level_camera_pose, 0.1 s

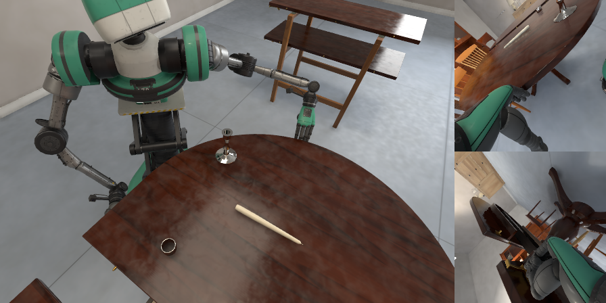R -415 865 362, 23 -76 -61, 11 65 -76, 0, tips 21 44 80, 18 48 124, 6 43 74, -10 40 66, -22 38 60. L 365 808 811, -1 100 -3, 26 3 97, 96, tips 15 12 123, 21 -106 124, 4 -102 127, -12 -107 122, -28 -104 102. Camera 1538, 3 76 65, 100 -3 0
R396716340523424439511565424000t500500500i500500500m500500500r500500500l500500500 L591702453499600497526503597096t500500500i500500500m500500500r500500500l500500500

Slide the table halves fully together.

R398720332513422439511562422000i499500500l500500501 L588701446500600499530501595096m509468487
